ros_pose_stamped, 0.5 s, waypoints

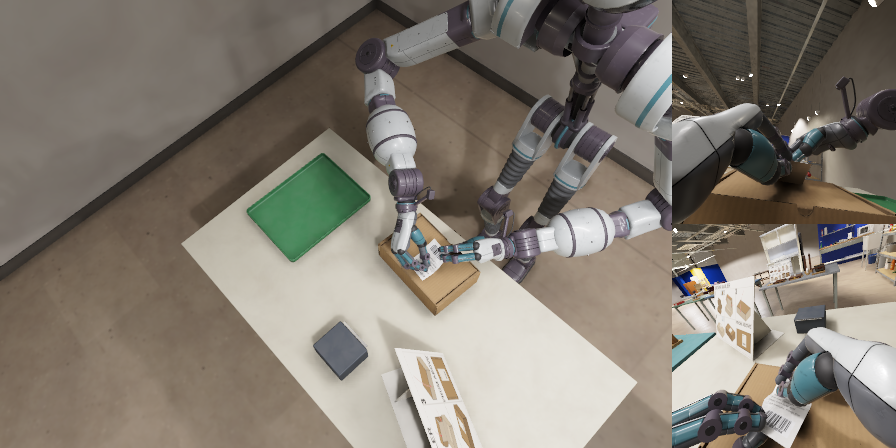R 601 -4 893, -7 72 -69, 100 4 -6, 0, tips 21 52 153, 30 67 155, 6 62 153. L 530 16 908, 66 -70 -27, -59 -26 -77, 0, tips 21 -50 153, 30 -67 154, 6 -67 154. Base. Camera 1093 352 2291, -25 -41 -88, -74 67 -10
right_pose: {position: {x: 0.6008, y: -0.0038, z: 0.8927}, orientation: {x: -0.646, y: -0.655, z: -0.250, w: 0.301}}
right_gripper: {position: 0.0000}
right_thumb: {thumb_x: 0.0211, thumb_y: 0.0516, thumb_z: 0.1530}
right_index: {index_x: 0.0302, index_y: 0.0667, index_z: 0.1546}
right_middle: {middle_x: 0.0060, middle_y: 0.0619, middle_z: 0.1528}
left_pose: {position: {x: 0.5300, y: 0.0162, z: 0.9078}, orientation: {x: -0.516, y: 0.609, z: -0.602, w: 0.033}}
left_gripper: {position: 0.0000}
left_thumb: {thumb_x: 0.0210, thumb_y: -0.0498, thumb_z: 0.1526}
left_index: {index_x: 0.0298, index_y: -0.0665, index_z: 0.1542}
left_middle: {middle_x: 0.0058, middle_y: -0.0667, middle_z: 0.1542}
base: {forward: 0.0000, left: 0.0000, turn_left: 0.000}

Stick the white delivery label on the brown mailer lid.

right_pose: {position: {x: 0.5991, y: -0.0043, z: 0.8813}, orientation: {x: -0.646, y: -0.657, z: -0.245, w: 0.301}}
right_thumb: {thumb_x: 0.0214, thumb_y: 0.0551, thumb_z: 0.1521}
right_index: {index_x: 0.0301, index_y: 0.0645, index_z: 0.1538}
right_middle: {middle_x: 0.0058, middle_y: 0.0646, middle_z: 0.1550}
left_pose: {position: {x: 0.5298, y: 0.0164, z: 0.9082}, orientation: {x: -0.515, y: 0.612, z: -0.599, w: 0.037}}
left_thumb: {thumb_x: 0.0213, thumb_y: -0.0490, thumb_z: 0.1527}
left_index: {index_x: 0.0298, index_y: -0.0676, index_z: 0.1543}
left_middle: {middle_x: 0.0058, middle_y: -0.0676, middle_z: 0.1540}
base: {forward: -0.0001, left: -0.0003, turn_left: 0.000}
